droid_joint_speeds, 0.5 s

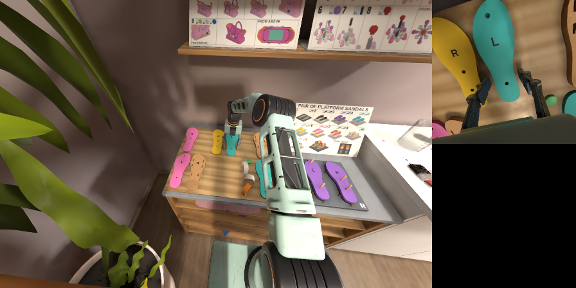R joints -3 64 16 62 -18 56 20, 663 123 32, 1 0 -100, 0 -100 0, 73. Torso joints 377. Base. Camera 0 144 715, 69 8 -72, 12 -99 0

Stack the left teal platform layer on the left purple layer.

[0.01, 0.00, 0.01, 0.01, 0.01, -0.01, -0.01, 0.83, 0.000, 0.000, 0.000, 0.000]
